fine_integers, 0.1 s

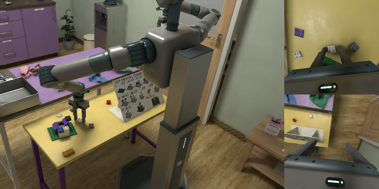R 444 -420 466, 0 0 -100, 0 -100 0, 128. L 440 345 20, 0 0 -100, -92 -40 0, 52. Base. Camera -763 1055 1134, 57 -62 -54, -69 -72 9
44416,-42022,46588,31409,-4,-34,12800,43965,34497,2038,26219,-17245,23,5234,0,0,0

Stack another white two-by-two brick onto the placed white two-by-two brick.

44426,-42028,46582,31401,-4,-21,12800,43940,34467,2070,26216,-17243,7,1234,5,2,-2
